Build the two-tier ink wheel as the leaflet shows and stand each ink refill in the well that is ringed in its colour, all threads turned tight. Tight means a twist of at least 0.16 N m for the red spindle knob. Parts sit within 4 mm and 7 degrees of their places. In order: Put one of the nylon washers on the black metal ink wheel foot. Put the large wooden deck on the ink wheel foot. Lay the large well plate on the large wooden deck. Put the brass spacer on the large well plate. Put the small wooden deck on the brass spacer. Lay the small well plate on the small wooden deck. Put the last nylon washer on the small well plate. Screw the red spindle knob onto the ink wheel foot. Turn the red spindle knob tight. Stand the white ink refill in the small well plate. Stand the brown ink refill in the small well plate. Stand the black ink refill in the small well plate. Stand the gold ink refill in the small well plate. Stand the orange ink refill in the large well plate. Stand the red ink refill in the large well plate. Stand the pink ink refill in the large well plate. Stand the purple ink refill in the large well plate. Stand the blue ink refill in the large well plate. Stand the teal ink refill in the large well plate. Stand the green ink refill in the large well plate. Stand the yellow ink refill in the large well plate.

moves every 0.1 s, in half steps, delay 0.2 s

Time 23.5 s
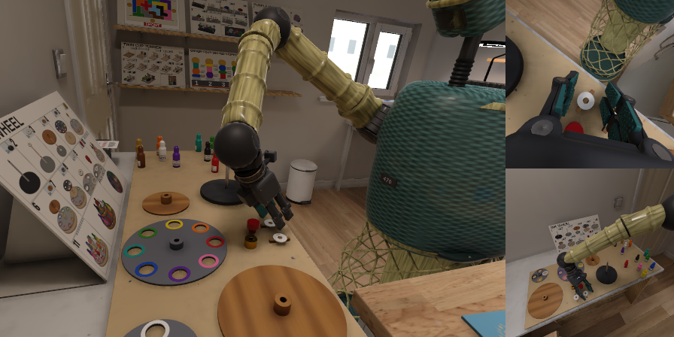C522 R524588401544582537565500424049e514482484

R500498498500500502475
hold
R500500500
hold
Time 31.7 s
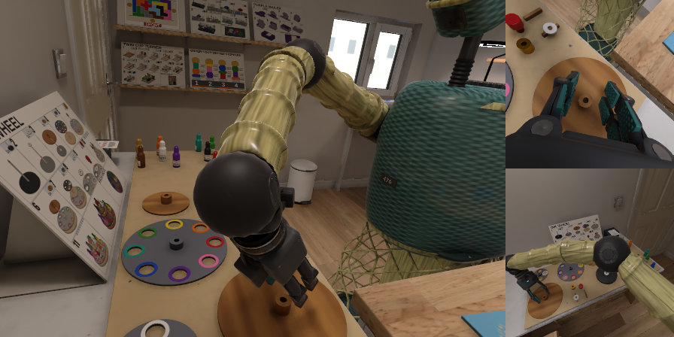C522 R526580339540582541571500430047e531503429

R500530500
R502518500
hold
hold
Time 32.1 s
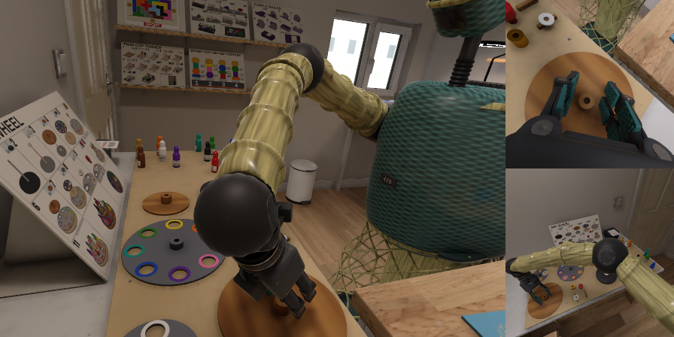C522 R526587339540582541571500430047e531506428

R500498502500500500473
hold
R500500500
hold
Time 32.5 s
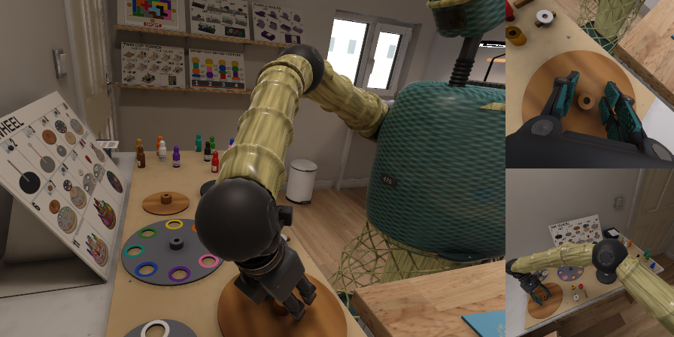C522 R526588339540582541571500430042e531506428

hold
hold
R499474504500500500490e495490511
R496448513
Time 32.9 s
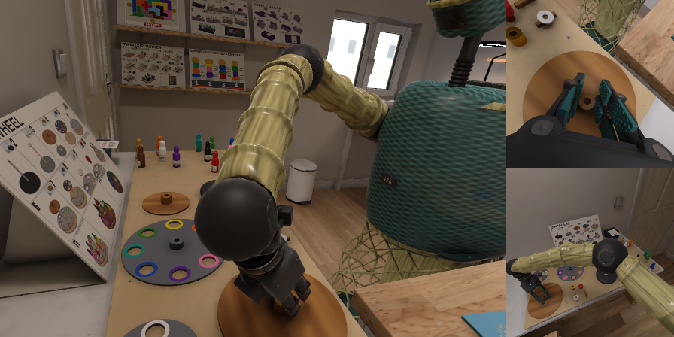C522 R526587339540582541571500430027e531506428

R487434538
R481434565
R472442585e472440583
R467452596e469446591
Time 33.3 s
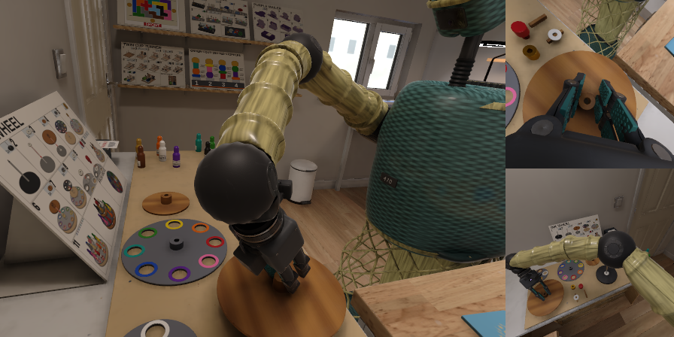C522 R524577345539582541571500430027e530500433

R468458600e473450593
R468456600e477452594
R468456600e481456594
R468458600e485458593
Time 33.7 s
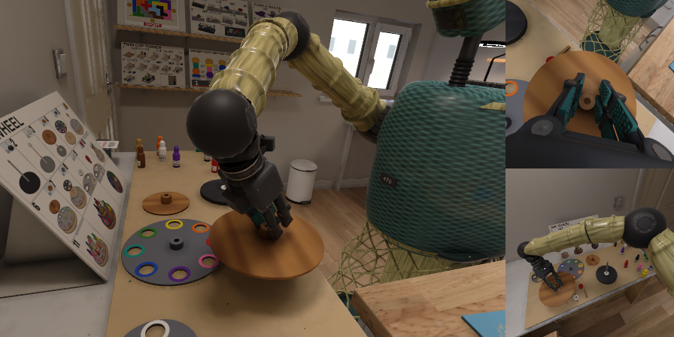C522 R518567365540583540571500430027e524488452

R468458602e489462593
R468456602e493464592
R470458599e495468592
R468458600e497472591
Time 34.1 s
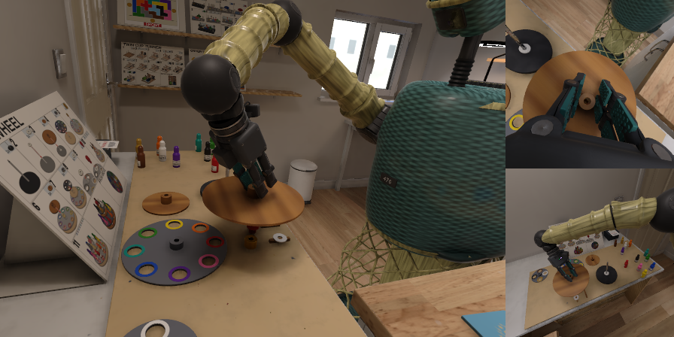C522 R511558386540583540571500430027e520479472

R468458600502500498500e501476589
R468458600e503478589
R468458600e505480588
R470460599e507482588
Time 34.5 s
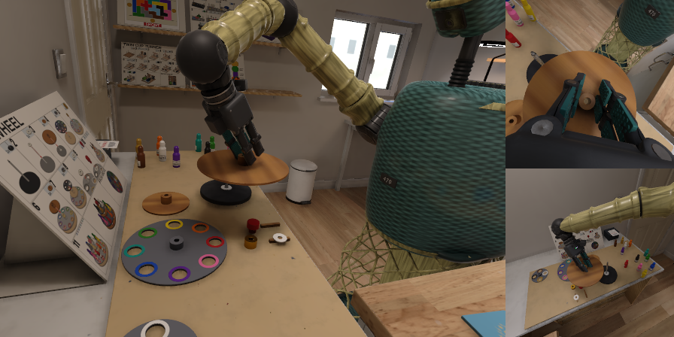C522 R504549407540582540571500430027e519472492

R470462599e523470577
R469470595e531464562
R475498578
R482530557
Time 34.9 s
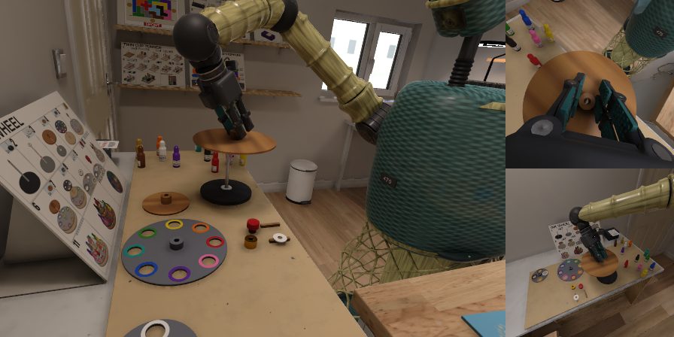C522 R497542429540582540571499430027e522467510

R488548532
R494546511
R500526500
hold
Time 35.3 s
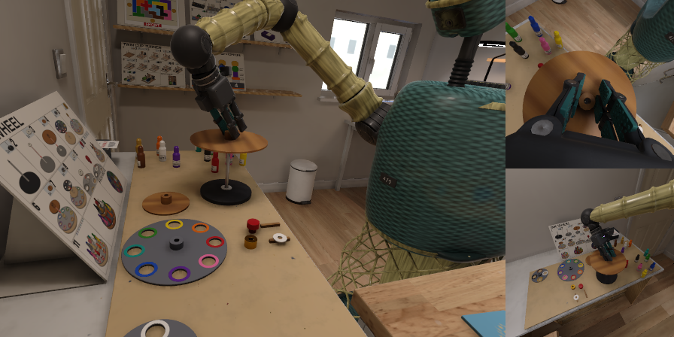C522 R494548439541582541571500430027e523466519

hold
hold
R500500500
hold
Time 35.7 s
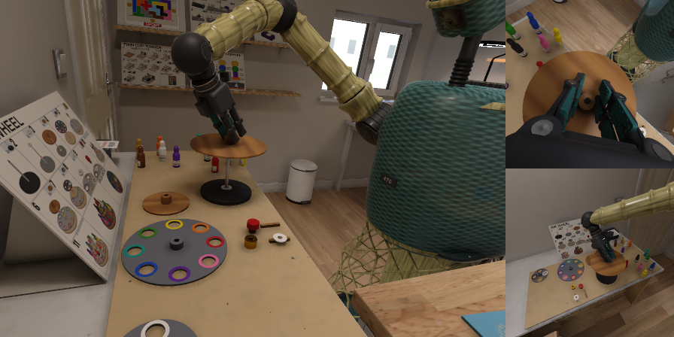C522 R494550439540582541571500430027e522467518

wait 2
R502508498
R502516498
R500520500
R500522500
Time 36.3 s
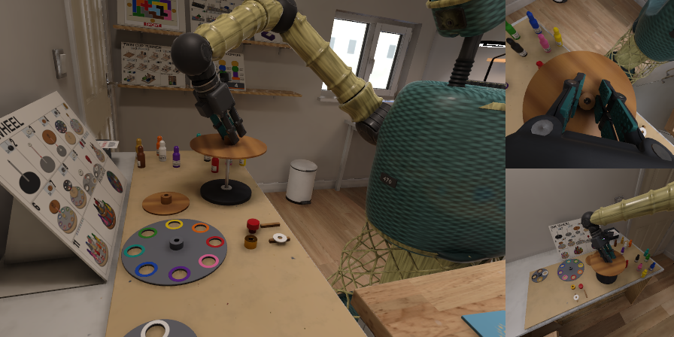C522 R494551439540582541571500430027e522468518

R500522500e490512499
R500524500500500502500e490512499
R500530500e490512497
R500536500e489514495
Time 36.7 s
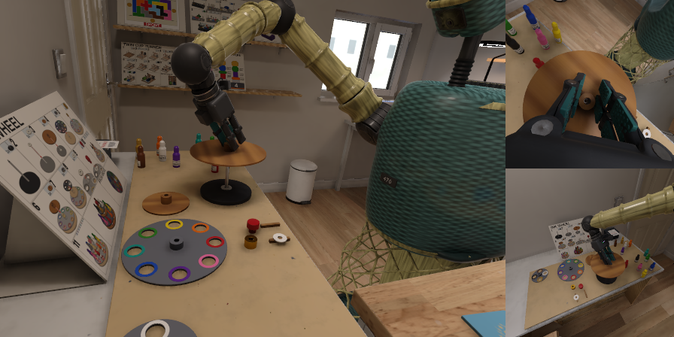C522 R494556439540582541571500430027e520469518

R500552498e485522492
R500568498500500500500e480528491
R500576500e476532489
R500574500e478530489
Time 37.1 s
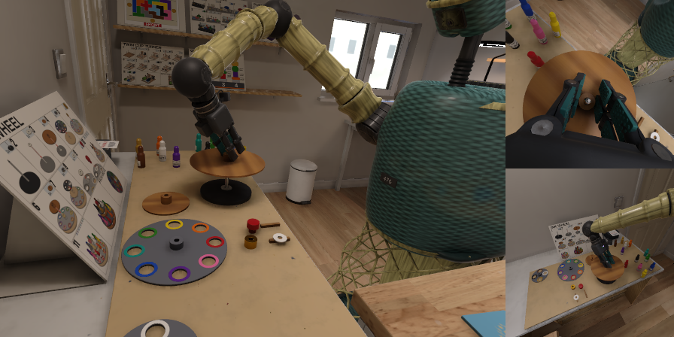C522 R494564439540582541571501430027e518473517

R500560500e482526490
R500542500e487520494
R500522500
hold
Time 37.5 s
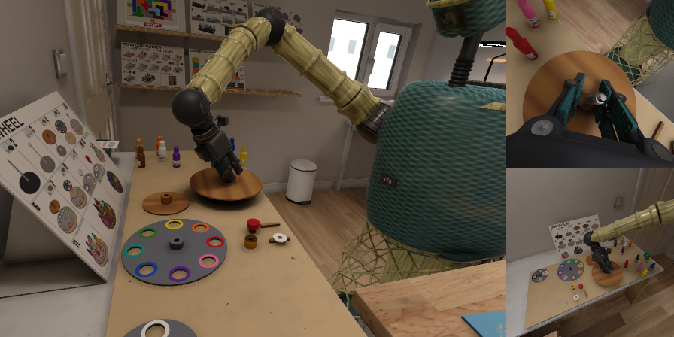C522 R494580439540582542572501430027e513479514

hold
R500502500500500500515
hold
hold
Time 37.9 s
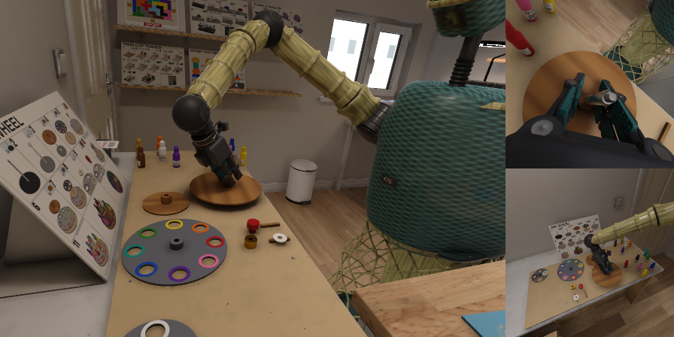C522 R494582439540582541571500430027e513480514

hold
R497488494
R488470484
R476448471
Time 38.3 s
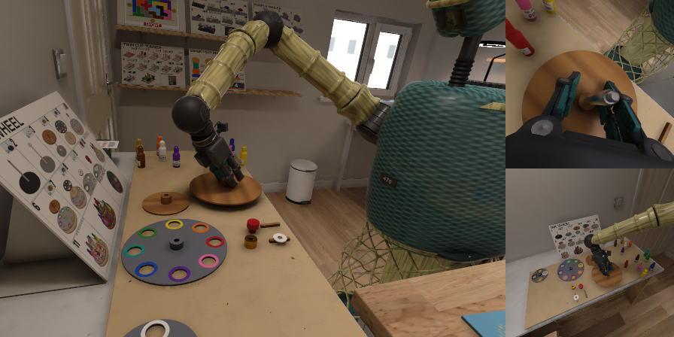C522 R493583439540582541571500430043e512481514

R466432458e507488467
R461434443500500500504e503496451
R463450425e498506430
R468472408e495516412
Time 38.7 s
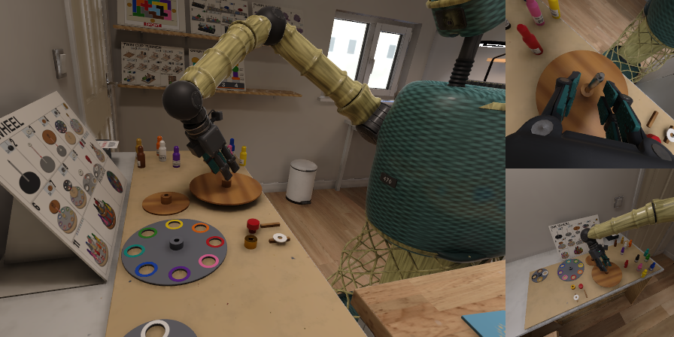C522 R489572433540582541571500430043e514478510

R476494400e492528404
R481508398e494536400
R481514398e495542398
R481516398e500546399
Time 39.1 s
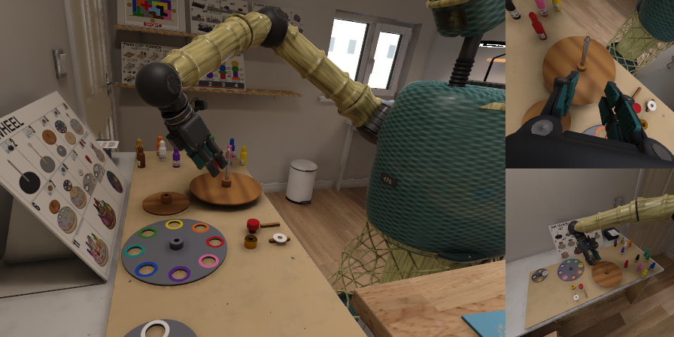C522 R482565415540582541571500430047e513481493

R481514398e504552398
R481514396e509556396
R481514400e511562395
R485524413e513562409
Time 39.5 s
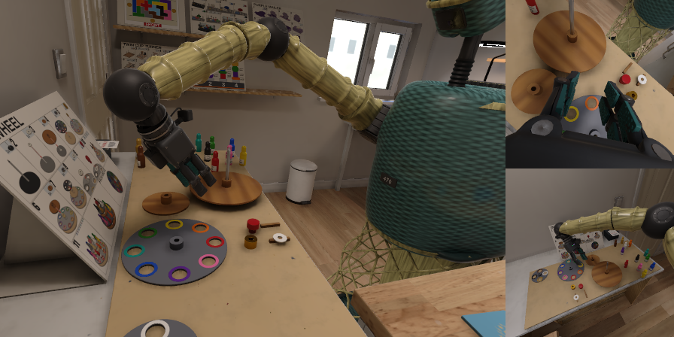C522 R477568393540582541571500430047e513491470

R491542439e508558432
R495550464e502546461
R498550486
R500536498
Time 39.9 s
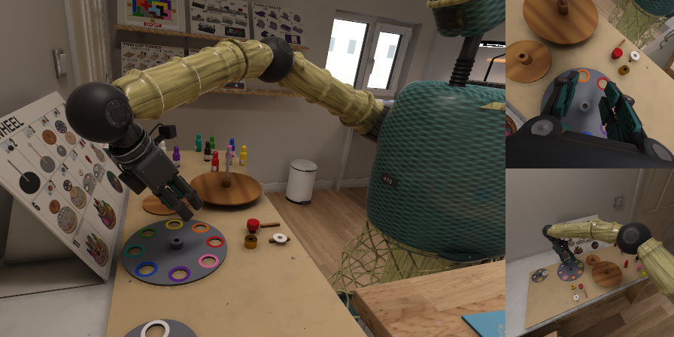C522 R474573375540582541571500430047e516504451

hold
hold
hold
hold
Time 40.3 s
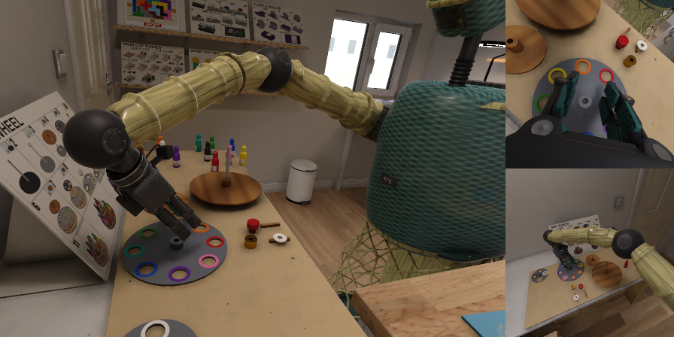C522 R474580374540582541571500430047e515509449

hold
R502516500
R502532500498500502500
R502536500
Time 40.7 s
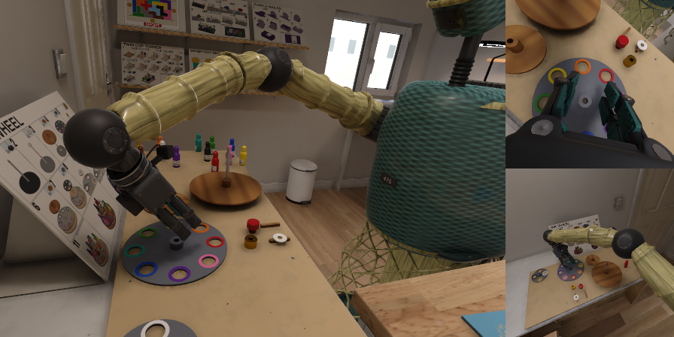C522 R474580374540582541571500430047e515509449

R500528500
R500516500
R500506500
hold
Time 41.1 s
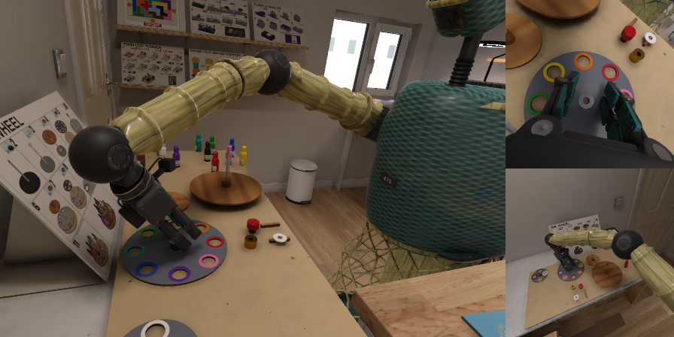C522 R474587374540582540571500430047e514511449

R500500500500500500473
hold
hold
hold
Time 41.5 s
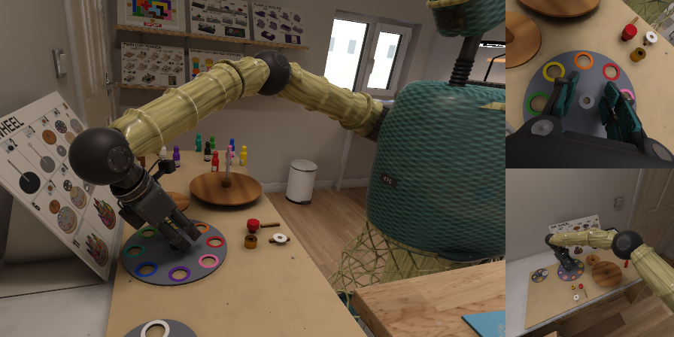C522 R474588374540582540571500430040e514511449

hold
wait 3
R502476500
R502448502
R503418508e506462515
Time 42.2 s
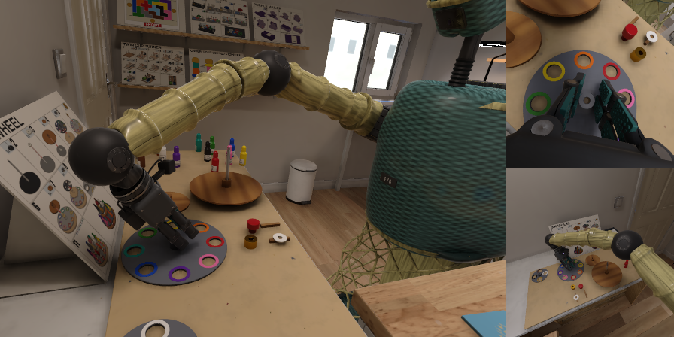C522 R474587374540582541571500430028e514511449

R507400517e508448525
R509400533e508436539
R515404546e508428553
R519416562e504428570
